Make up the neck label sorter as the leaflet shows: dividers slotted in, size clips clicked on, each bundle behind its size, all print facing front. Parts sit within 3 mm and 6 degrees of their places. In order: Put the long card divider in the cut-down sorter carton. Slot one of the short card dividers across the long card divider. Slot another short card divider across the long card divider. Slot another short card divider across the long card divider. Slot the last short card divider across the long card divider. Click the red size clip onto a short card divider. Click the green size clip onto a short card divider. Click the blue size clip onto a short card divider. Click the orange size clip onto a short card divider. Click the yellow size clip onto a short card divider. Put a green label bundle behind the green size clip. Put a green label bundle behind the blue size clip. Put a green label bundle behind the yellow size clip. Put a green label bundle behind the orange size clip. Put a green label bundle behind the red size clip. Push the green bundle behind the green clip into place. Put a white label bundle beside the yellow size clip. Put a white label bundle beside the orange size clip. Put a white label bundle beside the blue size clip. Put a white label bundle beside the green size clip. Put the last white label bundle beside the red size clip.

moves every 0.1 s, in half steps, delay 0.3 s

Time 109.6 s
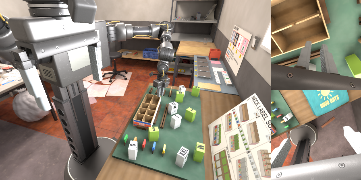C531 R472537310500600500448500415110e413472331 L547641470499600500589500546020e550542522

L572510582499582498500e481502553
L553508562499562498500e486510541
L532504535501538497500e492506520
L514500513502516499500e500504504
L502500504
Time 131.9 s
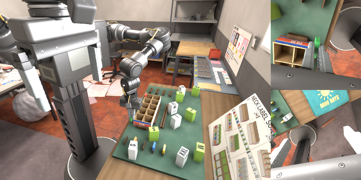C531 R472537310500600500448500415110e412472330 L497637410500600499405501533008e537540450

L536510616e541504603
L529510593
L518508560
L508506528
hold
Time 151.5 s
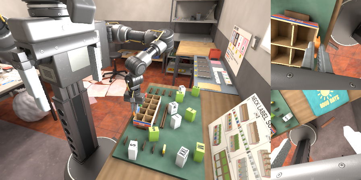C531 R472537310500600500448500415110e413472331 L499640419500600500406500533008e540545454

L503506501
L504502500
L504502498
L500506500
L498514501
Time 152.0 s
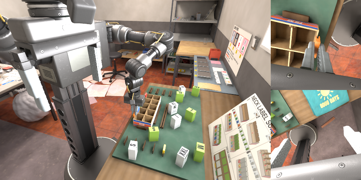C531 R472537310500600500448500415110e413472331 L499643418500600500406500533008e540547454

L498520501
L500524500
L500522500
L500522500
L500520500
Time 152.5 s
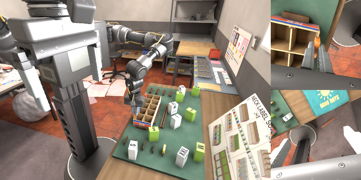C531 R472537310500600500448500415110e413472331 L499646418500600500406500533008e540549454

L500506500
L500492500
L500490500500500500500
hold
hold
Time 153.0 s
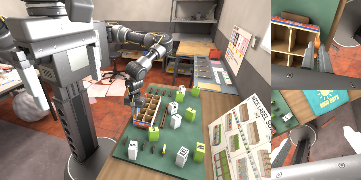C531 R471537310500600500448500415110e413472331 L499646418500600500406500533008e540550454

hold
L501498502502500499500
hold
R499506503500498500460e495496503 L500500500502500499516
R495516507500492500460e488494502 L498506501
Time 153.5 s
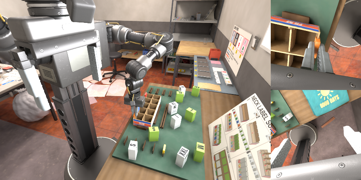C531 R472537310500600500448500415110e413472331 L499645418500600499406500533008e540549454

R490536512500480500460e477500492 L498508501
R485562519500466500460e468518469
R482586525500456500460e466538448
R479602529500448500461e468546444 L500498500
R478606532502446499500e476546450 L500490500
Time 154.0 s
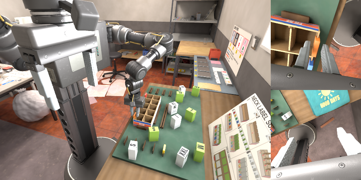C531 R471542311500600500455500411071e409473329 L499646419501600500406500533024e539550453

R477604534502446499500e485550454 L500476500
R478602536502446499500e492560450 L502454499
R477604534500446500500e500568448 L502426499e504432503
R477606533500446500500e505574450 L510408484500494500500e495398498
R478606532500446500500e510576454 L524412460500486500500e488400495
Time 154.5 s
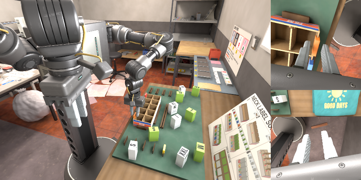C531 R466567319500600500498500400024e404485316 L499643418501600500406501533024e540546454

R478606532502446499500 L541432431501476502500e485432490
R478606532502446499500e518576466 L557462407501466502500e481472476
R479606534500446500500e523576470 L571486390501460502500e474498459
R479608534500446500500 L577500380500456500500e464512444
R480604531500446500500e527580479 L574506379499456498500e456520433
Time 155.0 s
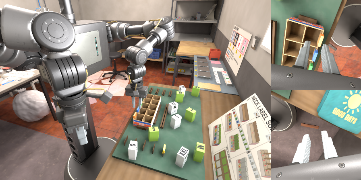C531 R460593327500600500543500410024e407503306 L504624409500600500402500522024e537528451

R480596531502450499500e524582481 L571510386499458498500e443526426
R480582526500458500500 L562512404499464498500
R488558520499470498500 L546508428497474499500
R493534513499482498500 L526506459497486499500
L514504484499494498500
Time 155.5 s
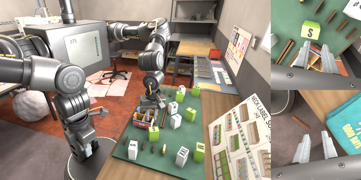C531 R455619335500600500579501438024e414522301 L523624381499600501401499486024e525533435

L505500497499498498500
R500498500500500500500 L500500500
hold
hold
hold
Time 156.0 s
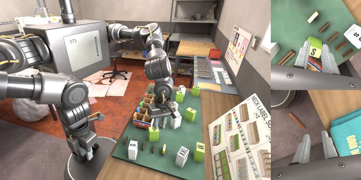C531 R454625337500600500585500447024e416525301 L528625373500600500403500476024e521535431

B502500503
B507500513
B515500529
L505502502 B524501548
R510502502 B531502565
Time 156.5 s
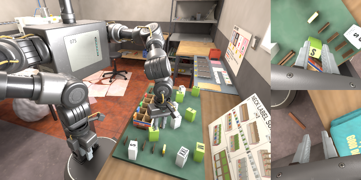C531 R454625337500600500585500448024e418525300 L528625373500600500403500476024e522535431

R511502503 L511504503 B537503577
B540504583
B541504583
L499498503 B539504579
B536504571
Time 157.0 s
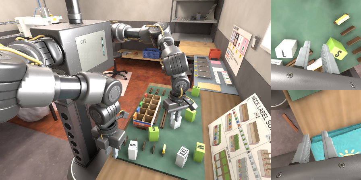C531 R487625340500600500593500463024e463525298 L554625388500600500408500460024e539535447

B530503560
B523503545
R495498498 B514502528
L494496497
R491498496 L492496493
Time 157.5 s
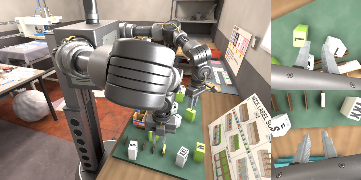C531 R529625355500600500599500487024e512525307 L582625418499600500421499439024e552535469

hold
hold
hold
hold
hold
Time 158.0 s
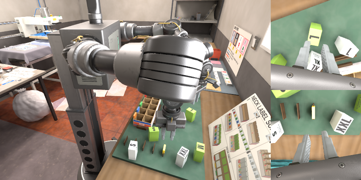C531 R533625357500600500599500490024e515525308 L584625421500600500423500436024e553535470

hold
L497498499
hold
hold
R502528508500506500500 L501500502500514500518 B500500500
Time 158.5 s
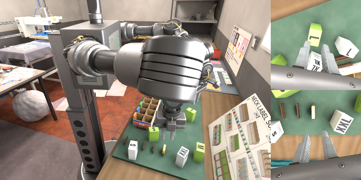C531 R533625357500600500599500490024e515525308 L584625421500600500423500436024e553535470

R501558515500512500500 L498498501500530500500
R501584527500524500500e538570525 L498498501500556500500
R503586535500530500500e537586528 L501500502500580500500
R503568532500528500500 L501500502500598500500
R500546522500520500500 L499500503500606500500
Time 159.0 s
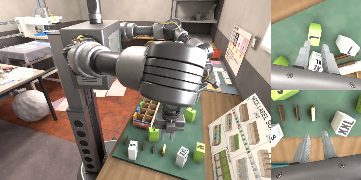C531 R534632359500600500599500485024e519533310 L584625421500600500415500447035e553534470

R501520511 L499498503500606500500e498490501
R498508505 L497500504500608500500
L502500504500608500500e502504504
L502498504500608500500e503504505
L500502504500608500500
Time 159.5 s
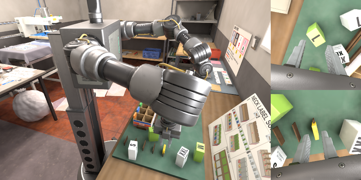C531 R534645364500600500595500467024e524544314 L584625422500600500404500529042e552530470

L500504504500608500500e501500502
R500498500 L499510503500608500500e503506505
L498520501500608500500e504518503
L501530502500608500500e503522501
L501536502500606500500e505532502
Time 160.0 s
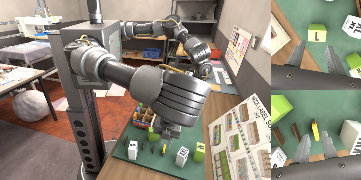C531 R534645365500600500595500468024e524544314 L584625423500600500466500594042e553531470

L499538503500602500500e505534502
L499532503500596500500e505528502
L501526502500574500500
L501518502500550500500
L500508500500524500500
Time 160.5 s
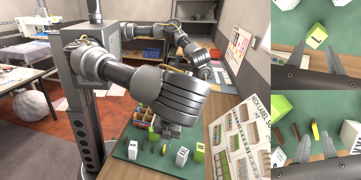C531 R534645364500600500595500468024e524544314 L584633423500600500553500585042e553537470

hold
hold
hold
R498512501 L498512501
R498526501 L496526502499500498500
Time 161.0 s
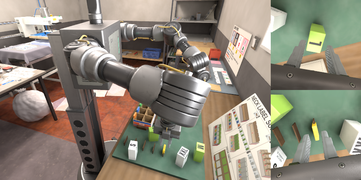C531 R534645364500600500595500468024e524544314 L584636423500600500576500565042e553538469

R498536501500502500500 L498538501e502540504
R502534499 L500538500e501546502
R500522500 L500528500
hold
hold
hold
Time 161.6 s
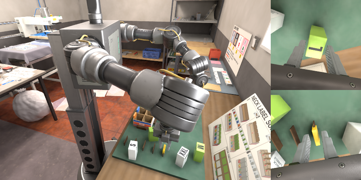C531 R534652365500600500594500467024e524549315 L584643423500600500576500565042e553546470

hold
R500500500500500500476
hold
hold
hold
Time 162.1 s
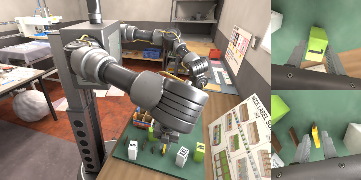C531 R534652365500600500594500467024e524549315 L584644423500600500576500565042e553546470

R500500500
hold
R500492500 L498494501
R500478500 L498484501
R500454500 L500466500
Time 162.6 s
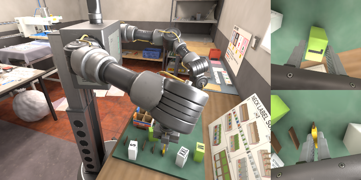C531 R534652365500600500594500467008e524549315 L584644423500600500576500565042e553546470

R498428501 L500444500
R498416505e496434497 L499432507
R498422513e502434504 L496438522
R493446533 L494456544
R488470567 L493476565
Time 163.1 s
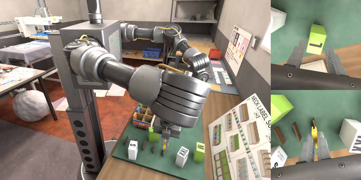C531 R534640365500600500594500467008e523540313 L584634424501600500576500565042e554539472

R480494599 L492498570
R477498620 L496502556
R473500629e573504635 L495502534
R469500634e567502652 L496500514501500502500
R470500631e552502655
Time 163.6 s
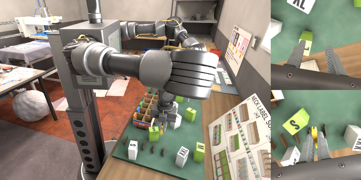C531 R531632382500600500594500467008e534535329 L582629437501600500576500565042e558533487

R470498631
R470500631
R471500633
R471502633
R471504633
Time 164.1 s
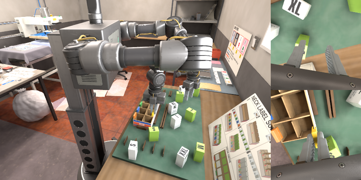C531 R523632415500600500594500467008e546536367 L582629438500600500576500565042e558533489

R472508632e482514634
R472512628e474510627
R475516615
R479516590
R488516554e486530546
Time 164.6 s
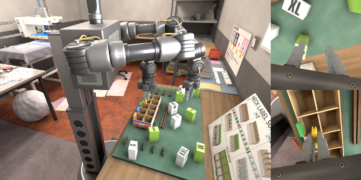C531 R516634448500600499594500467008e544539401 L582629439500600500576500565042e558533489

R494516523e493530517
R498516505e498526505
R502516499e499518503
R500514500e499514503
R500508500e500508500
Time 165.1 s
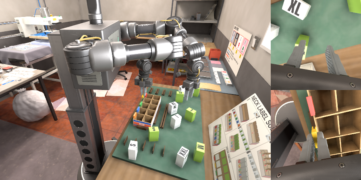C531 R513638461500600500594500467008e540545413 L582629439500600500576500565042e558533489

R500504500e500504500
Re500502500
hold
hold
hold
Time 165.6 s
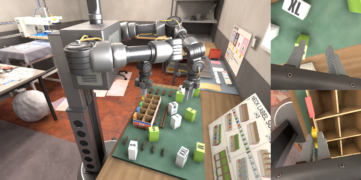C531 R513640461500600500594500467008e540547413 L582629439500600500576500565042e558533489

R499504498
R498508496
R498512496
R501512497
hold
R504502500
R503502501
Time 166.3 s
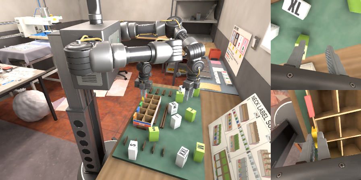C531 R513642460500600500594500467008e540548412 L582629439500600500576500565042e558533489

R502506499
R500512500
R498518501
R498524501
R497524499
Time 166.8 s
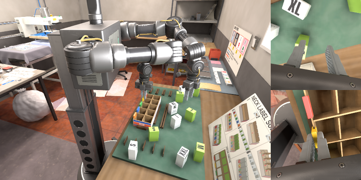C531 R514643460500600500594500467008e540549412 L582629439500600500576500565042e558533489

R500520500
R500516500
R500504500
R500492500
R500488500
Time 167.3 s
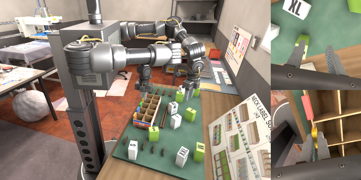C531 R514646460500600500594500467008e540551413 L582629438500600500576500565042e558533489

hold
hold
hold
hold
hold
